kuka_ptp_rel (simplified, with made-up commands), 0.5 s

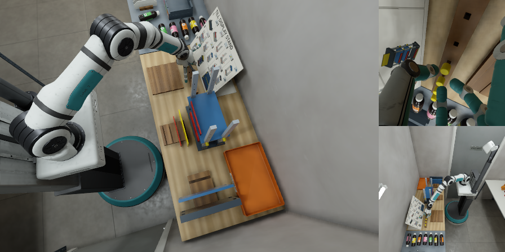R joints -35 66 75 25 17 -130, 639 442 74, 26 33 -91, -79 61 0, 27, tips 0 -21 147, 112 -37 130, 12 17 146, -13 18 147, -112 -36 130. Torso joints 838. Base. Camera 433 -253 1026, 11 29 -95, 96 -26 3

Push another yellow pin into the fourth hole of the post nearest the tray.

PTP_REL {A1 0.14, A2 0.91, A3 -0.74, A4 0.82, A5 -0.13, A6 -1.06}
